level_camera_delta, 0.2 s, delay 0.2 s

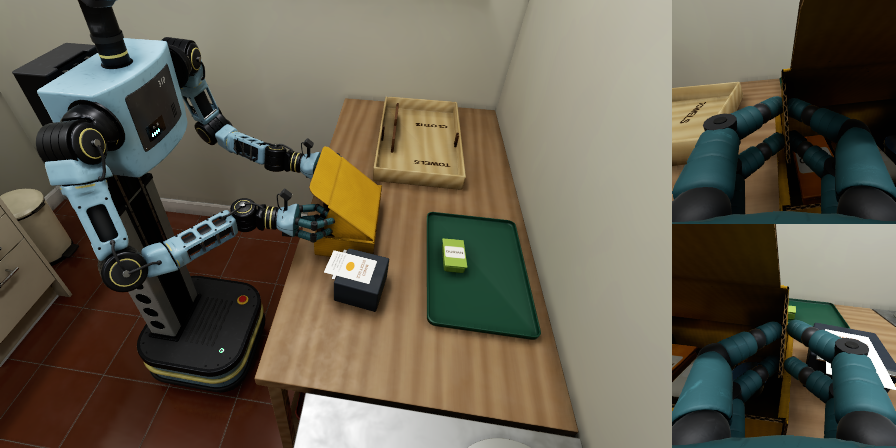R -15 712 752, 100 6 -8, -7 -9 -99, 3, tips 19 -9 127, 19 10 131, -19 8 127, -19 -11 131. L 30 708 976, 97 4 -25, -25 8 -97, 0, tips 18 8 127, 19 -6 130, -19 -5 127, -19 9 131. Base. Camera 1679, 0 69 73, 100 0 0

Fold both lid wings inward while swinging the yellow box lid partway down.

R436483505482494509502t500493503i500495500m500504504r500500500 L501506501503500501500t500495498i500525485m500505498r500468477 B500500500
